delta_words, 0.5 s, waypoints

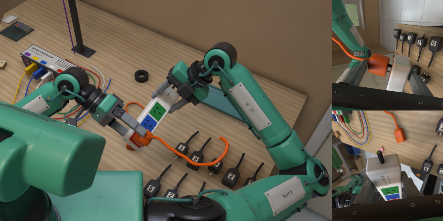R 21 707 638, -64 77 -1, 73 61 -31, 54. L -51 716 529, 78 50 -38, -34 85 40, 82. Camera 1731, 3 76 65, 100 -4 0

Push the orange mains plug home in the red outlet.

R left 1 up 1 tipaway 0 close 10 L down 4 away 1 tipaway 0 close 49
